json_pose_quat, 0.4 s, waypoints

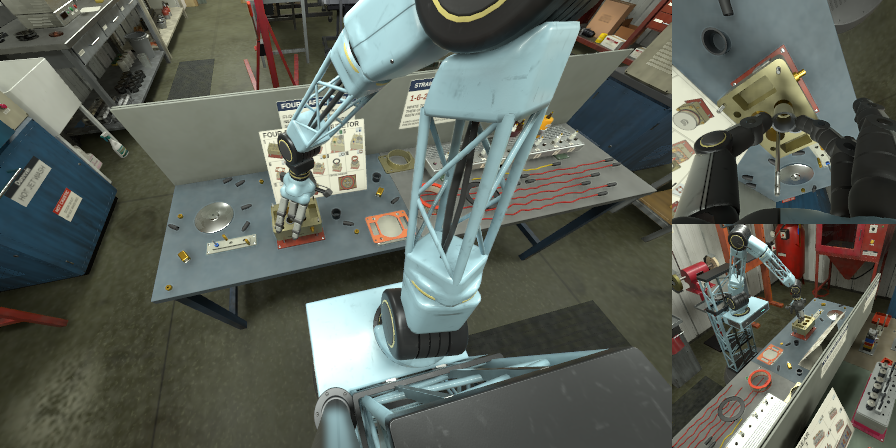R 505 205 974, 3 11 -99, -83 56 4, 31, tips 0 -28 176, 30 98 175, 0 26 178, -30 98 175. Base. Camera 9 188 1614, 54 -12 -83, -22 -98 0
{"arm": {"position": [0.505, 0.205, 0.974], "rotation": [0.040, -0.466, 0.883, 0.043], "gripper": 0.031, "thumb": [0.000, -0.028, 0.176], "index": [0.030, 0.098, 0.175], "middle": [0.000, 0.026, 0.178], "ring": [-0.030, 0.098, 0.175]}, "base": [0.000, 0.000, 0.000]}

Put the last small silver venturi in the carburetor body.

{"arm": {"position": [0.505, 0.205, 0.968], "gripper": 0.016, "thumb": [0.000, -0.018, 0.173], "middle": [0.000, 0.011, 0.173]}}
